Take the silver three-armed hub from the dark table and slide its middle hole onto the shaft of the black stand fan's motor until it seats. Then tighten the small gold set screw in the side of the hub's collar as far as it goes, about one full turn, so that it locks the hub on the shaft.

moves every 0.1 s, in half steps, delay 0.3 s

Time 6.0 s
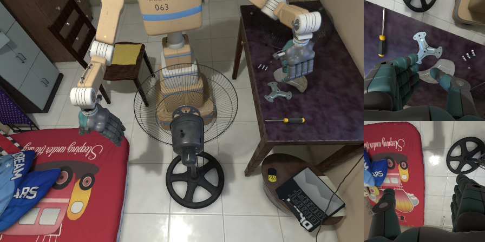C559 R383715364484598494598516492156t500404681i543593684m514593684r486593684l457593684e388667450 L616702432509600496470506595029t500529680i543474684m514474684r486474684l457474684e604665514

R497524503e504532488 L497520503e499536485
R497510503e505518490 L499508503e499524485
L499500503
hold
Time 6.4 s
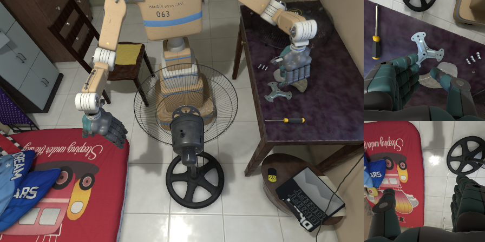C559 R383722364484598494598516493156t500404681i543593684m514593684r486593684l457593684e387676449 L616709432509600496470506595029t500529680i543474684m514474684r486474684l457474684e605672514

hold
hold
hold
L493506498501500502500
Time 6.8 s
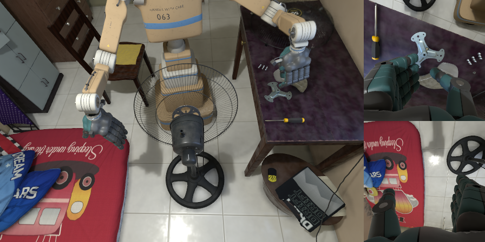C559 R383722364484598494598516492156t500404681i543593684m514593684r486593684l457593684e387677449 L616710432509599496470506595029t500529680i543474684m514474684r486474684l457474684e606673513

R499498503 L490518495503500503500
L483532489506500504500
L480544486506500504500
L483546487505500502500
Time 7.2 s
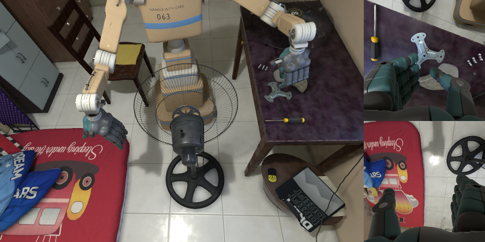C559 R383723364484598494598516492156t500404681i543593684m514593684r486593684l457593684e387677449 L615712431508600497470505595029t500529680i543474684m514474684r486474684l457474684e604674512

L487538494503500501500
L494524500
L497512503
L499504503
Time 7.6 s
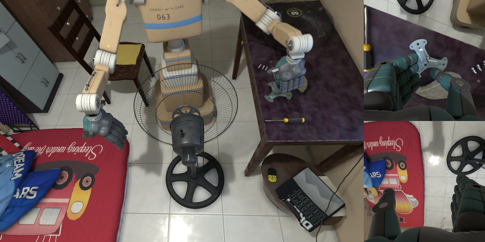C559 R383723364484598494598516493156t500404681i543593684m514593684r486593684l457593684e387677449 L612722428505600502470500595029t500529680i543474684m514474684r486474684l457474684e599681507

hold
hold
hold
hold
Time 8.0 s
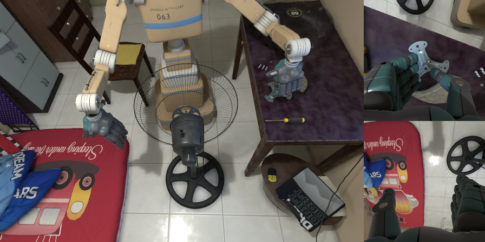C559 R383723364484598494598516492156t500404681i543593684m514593684r486593684l457593684e387677449 L612724428505600501470500595029t500529680i543474684m514474684r486474684l457474684e598682507

L499500503
L499506503
L497508503
L496506501
L496506501
L498508501
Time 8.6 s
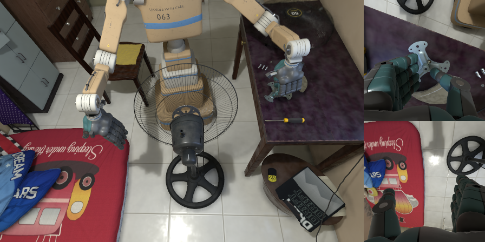C559 R383723364484598494598516492156t500404681i543593684m514593684r486593684l457593684e387677449 L612726428505600501470500595029t500529680i543474684m514474684r486474684l457474684e597682508

L499508503
L499504503
L499504503
L499496503
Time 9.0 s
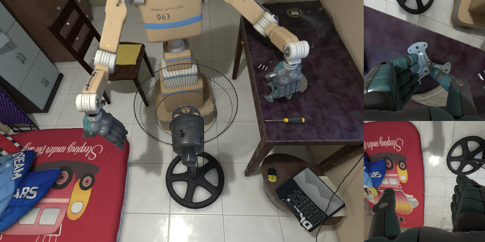C559 R383723364484598494598516492156t500404681i543593684m514593684r486593684l457593684e387677449 L612728428505600501470500595029t500529680i543474684m514474684r486474684l457474684e597684508

Li500499500
hold
hold
hold
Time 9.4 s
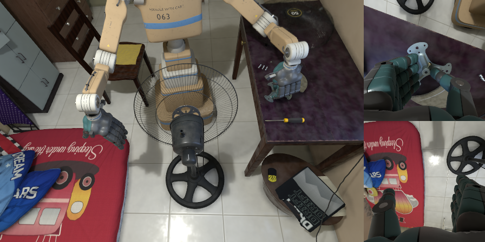C559 R383723364484598494598516492156t500404681i543593684m514593684r486593684l457593684e387677449 L612728428505600501470500595029t500529680i543474684m514474684r486474684l457474684e597684508

hold
Lt500501500
L499494503i500503500m500503500r500503500l500503500
Li500505500m500505500r500505500l500505500
Li500505500m500505500r500505500l500505500
Li500505500m500505500r500505500l500505500
Li500505500m500505500r500505500l500505500
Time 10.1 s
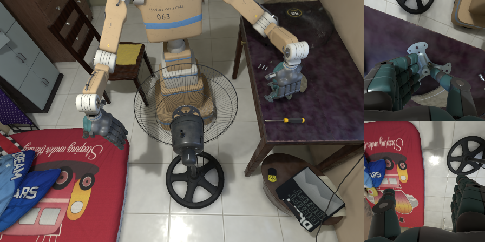C559 R383723364484598494598516492156t500404681i543593684m514593684r486593684l457593684e387677449 L612728428505600501470500595028t500530680i543476684m514476684r486476684l457476684e597684508

Li500505500m500505500r500505500l500505500
Li500505500m500505500r500505500l500505500
Li500505500m500505500r500505500l500505500
Li500505500m500505500r500505500l500505500
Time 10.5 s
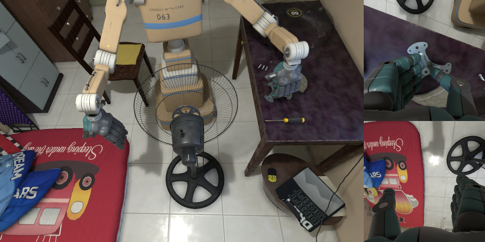C559 R383723364484598494598516492156t500404681i543593684m514593684r486593684l457593684e387677449 L612728428505600501470500595022t500530680i543482684m514482684r486482684l457482684e597684508

Li500505500m500501500r500505500l500505500
Li500506500r500506500l500506500
Lt500495499i500502499m500502499r500502499l500502499
Lt500484495i500506497m500506497r500506497l500506497
Lt500474490i500510495m500510495r500510495l500510495
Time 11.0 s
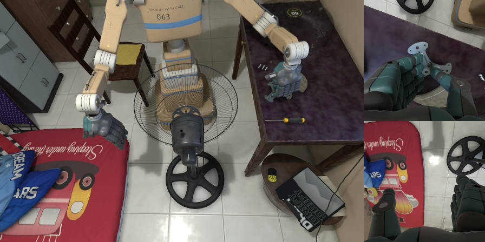C559 R383723364484598494598516492156t500404681i543593684m514593684r486593684l457593684e387677449 L612728428505600501470500595016t500530680i543488684m514488684r486488684l457488684e597684508

Lt500474489
Lt500481493i500508497m500508497r500508497l500508497
Lt500484494i500507497m500507497r500507497l500507497
Lt500483494m500508497r500508497
hold
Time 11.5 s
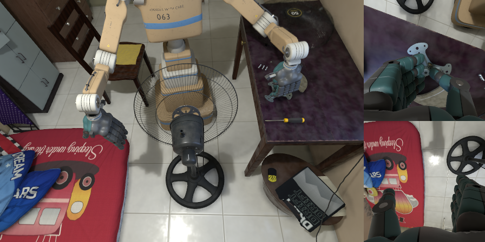C559 R383723364484598494598516492156t500404681i543593684m514593684r486593684l457593684e387677449 L612728428505600501470500595010t500526679i543490683m514490683r486490683l457490683e597684508

L499494503
L499488503
L496480501
L492462503
L487446505496500501500
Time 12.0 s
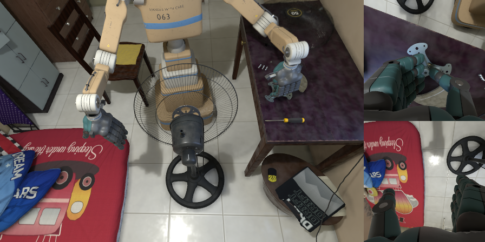C559 R383723364484598494598516492156t500404681i543593684m514593684r486593684l457593684e387677449 L612728428505600501470501595010t500526679i543490683m514490683r486490683l457490683e597683508

L479434505492500503500t500481493i500509497m500509497r500510496l500509497
L474432509492502503500t500478491i500510496m500510496r500511495l500510496
L477444506492502503500t500475490i500511495m500511495r500512494l500511495
L482464504
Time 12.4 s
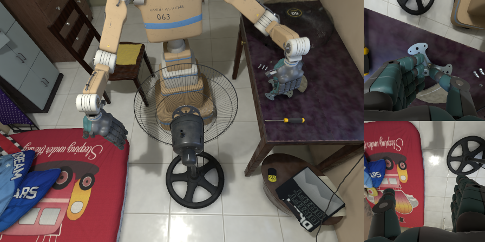C559 R383723364484598494598516493156t500404681i543593684m514593684r486593684l457593684e387677449 L610720429505600499470502595010t500526679i543490683m514490683r486490683l457490683e600679509

L491482503497500503500m500511495
hold
hold
hold
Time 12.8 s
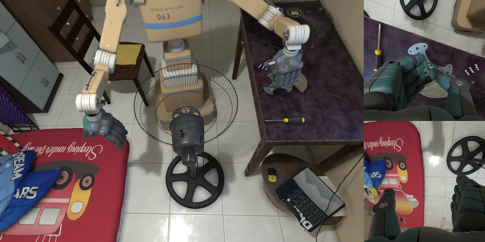C559 R383723364484598494598516492156t500404681i543593684m514593684r486593684l457593684e387677449 L605711429503600495471506595009t500525679i543490683m514490683r486490683l457490683e603676511

L491492503501498502500
L482492502500496506500
L469492502499492511500
L455490505501488516500
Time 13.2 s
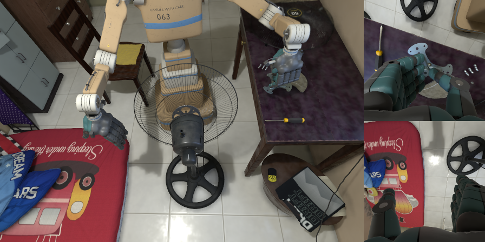C559 R383723364484598494598516492156t500404681i543593684m514593684r486593684l457593684e387677449 L605711429502600494471506595009t500525679i543490683m514490683r486490683l457490683e603676511

L441490505501486523500
L427488504501484527500
L420490506501480529500
L418492507504478530500
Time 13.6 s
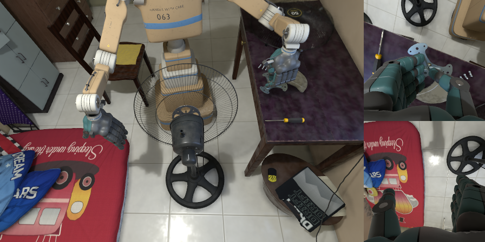C559 R383723364484598494598516492156t500404681i543593684m514593684r486593684l457593684e387677449 L598710430493600495464502593009t500525679i543490683m514490683r486490683l457490683e603676511

L418494507505480532500t500477491r500513494
L418496507503480535500
L420500506503480533500
L420504508505480532500
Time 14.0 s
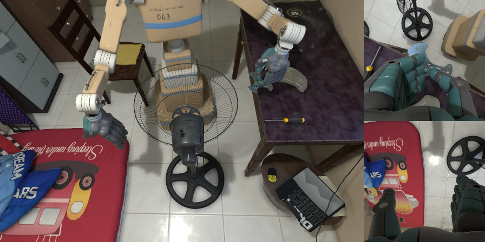C559 R383723364484598494598516492156t500404681i543593684m514593684r486593684l457593684e387677449 L580709431472596494451491587009t500525679i543490683m514490683r486490683l457490683e602678512

L420508508505480532500
L420510508503478533500
L422510508503478533500
L422512508503480535500
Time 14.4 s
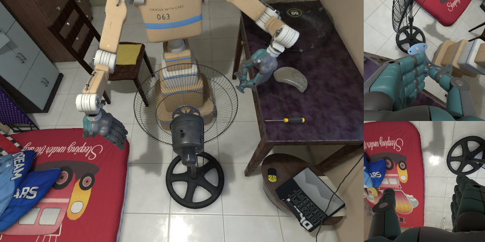C559 R383723364484598494598516492156t500404681i543593684m514593684r486593684l457593684e387677449 L563710432452587492443476578009t500525679i543490683m514490683r486490683l457490683e600684516

L424512507503480533500
L426512506505480532500
L426510506505480532500
L426510506503478533500
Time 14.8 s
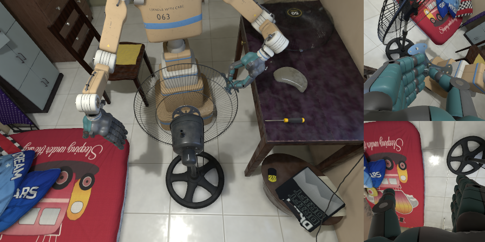C559 R383723364484598494598516492156t500404681i543593684m514593684r486593684l457593684e387677449 L546713433434574485439459568009t500525679i543490683m514490683r486490683l457490683e595692523

L425508504503478533500
L425506502505480532500
L425506498505480532500
L424504494505480532500r500514493
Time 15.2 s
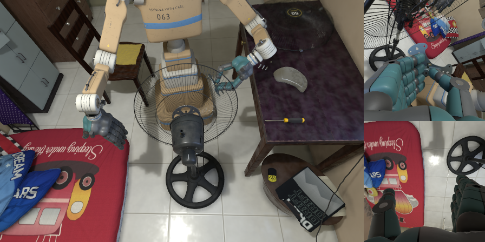C559 R383723364484598494598516492156t500404681i543593684m514593684r486593684l457593684e387677449 L529715433421557476441443557009t500525679i543490683m514490683r486490683l457490683e586703531

L423502490505480532500
L423500486505480532500
L422498482507482532500
L423498478508482531500
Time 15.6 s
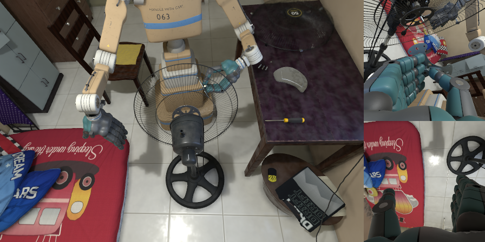C559 R383723364484598494598516492156t500404681i543593684m514593684r486593684l457593684e387677449 L513716432414538466449427546009t500525679i543490683m514490683r486490683l457490683e569714537

L423496473508482529500
L427494472508484529500
L438492475507486525500
L451492479505488520500
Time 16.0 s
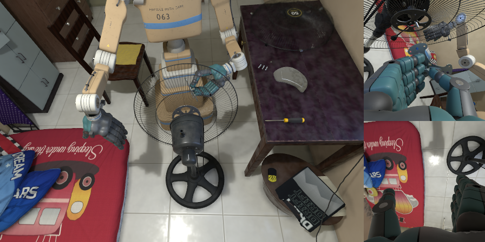C559 R383723364484598494598516492156t500404681i543593684m514593684r486593684l457593684e387677449 L496716427413520455462414535009t500525679i543490683m514490683r486490683l457490683e545722539

L466494486505492513500
L480494492503496508500
L493496498
hold
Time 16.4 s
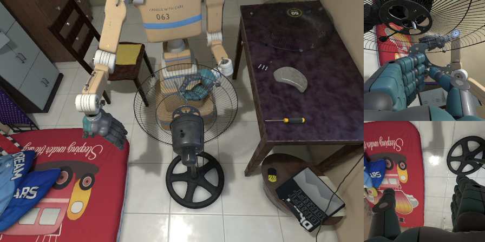C559 R383723364484599494599515492156t500404681i543593684m514593684r486593684l457593684e387677449 L483715421415507447475408528009t500525679i543490683m514490683r486490683l457490683e528724539

hold
hold
L501496502
Lr500515492
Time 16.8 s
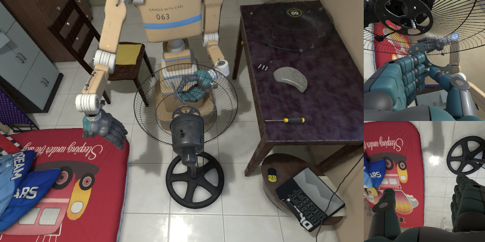C559 R383723364484599494599515492156t500404681i543593684m514593684r486593684l457593684e387677449 L481715421416506446476407527009t500525679i543490683m514490683r486490683l457490683e526724538

L504496501
hold
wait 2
L498494494
L495492485500498500500
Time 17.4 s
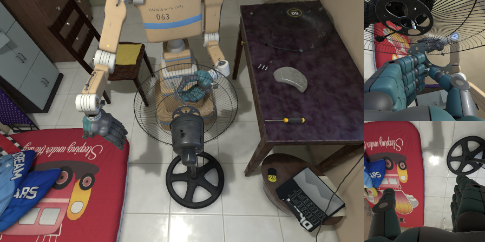C559 R383723364484599494599515492156t500404681i543593684m514593684r486593684l457593684e387677449 L481715420416506446476407527009t500525679i543491683m514490683r486491683l457491683e527724538

L488490472500494500500
L486488465498494501500
L489486461498496501500
L498490463500496500500
L504494467
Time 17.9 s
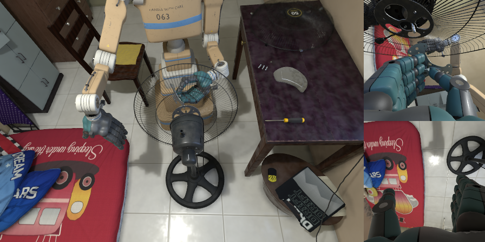C559 R383723364484599494599515492156t500404681i543593684m514593684r486593684l457593684e387677449 L479714416417506444476407527009t500525679i543491683m514490683r486491683l457491683e524723534

L507496472
L514496485
L521494493
L525496500t500478492r500516492
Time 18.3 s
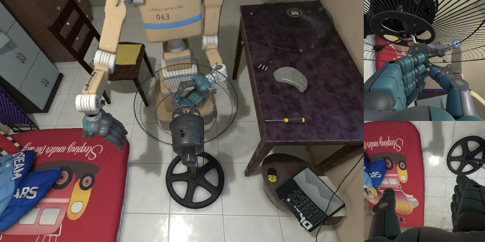C559 R383723364484599494599515492156t500404681i543593684m514593684r486593684l457593684e387677449 L479713407418505443475407527009t500525679i543491683m514490683r486491683l457491683e526722527

L528496501
L529496499
L530496496
L532496495498498501500
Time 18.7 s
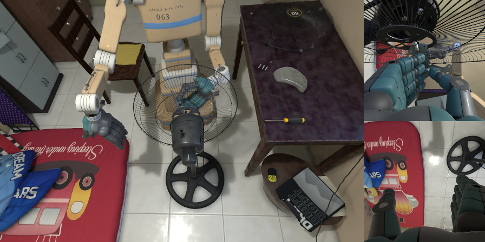C559 R383723364484599494599515492156t500404681i543593684m514593684r486593684l457593684e387677449 L483713406418506443475407527009t500525679i543491683m514491683r486491683l457491683e531722526

L534496495498498501500
L533496497500502500500
L529494499500504500500
L526496495498506501500t500479491i500509496m500509496r500509496l500509496
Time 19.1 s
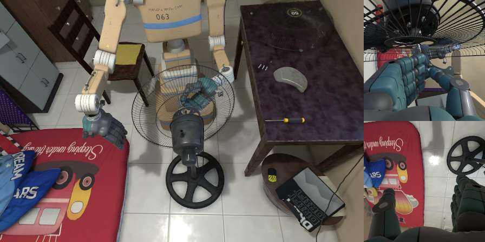C559 R383723364484599494599515492156t500404681i543593684m514593684r486593684l457593684e387677449 L488713405417506445476407527007t500524679i543491682m514491682r486491682l457491682e538722524

R499496504 L528496495498506501500
L532496493500504500500
L533496493500504500500t500485494i500508497m500508497r500508497l500508497
L531500492500504500500t500488495i500507497m500507497r500507497l500507497
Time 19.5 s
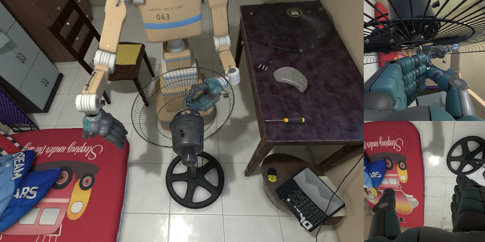C559 R383723364484599494599515492156t500404681i543593684m514593684r486593684l457593684e387677449 L493713404414506449477407528000t500518677i543493682m514493682r486493682l457493682e546720520

R501496502 L527500493500502500500t500492498i500506498m500506498r500506498l500506498
L515500501500500500500t500495499i500504498m500504498r500504498l500504498
L503498509t500498500i500503499m500503499r500503499l500503499
L499498522t500501501i500501499m500501499r500501499l500501499
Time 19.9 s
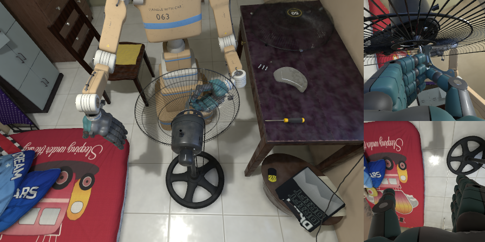C559 R383723364484599494599516492156t500404681i543593684m514593684r486593684l457593684e387677449 L498712403411506454479407530000t500518676i543492682m514492683r486492682l457492682e552717516

L498498532500494500500t500505502i500499500m500499500r500499500l500499500
L503498539500492500500t500504502
L508498542500492500500t500502501i500501500m500501500r500501500l500501500
L510498535501494502500i500502500m500502500r500502500l500502500
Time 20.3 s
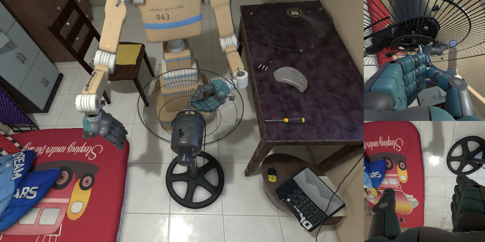C559 R383723364484599494599515493156t500404681i543593684m514593684r486593684l457593684e387677449 L499712405411506455479407530002t500520677i543492683m514492683r486492683l457492683e552718520

R503496503 L506498523501496502500
L502498512t500499500
Lt500498500i500502500m500502500r500502500l500502500
Lt500504502i500499501m500499501r500499501l500499501
